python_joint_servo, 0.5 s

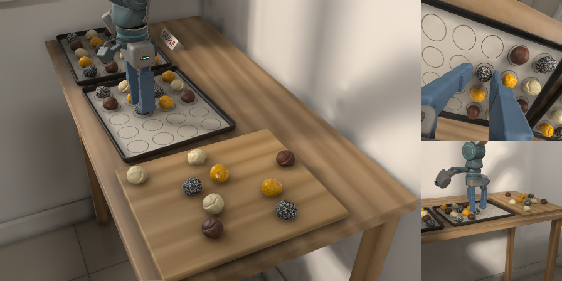R joints -27 62 87 0 31 22, 569 269 32, -1 -1 -100, -8 100 -1, 38. Torso joints 267. Camera 353 -584 555, 34 73 -59, 91 -42 0
arm.servo_j([-0.463, 1.088, 1.524, -0.002, 0.539, 0.389])
arm.gripper.move(0.038)
torso.move(0.267)

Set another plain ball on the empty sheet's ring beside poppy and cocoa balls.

arm.servo_j([-0.362, 0.901, 1.774, -0.005, 0.476, 0.291])
arm.gripper.move(0.044)
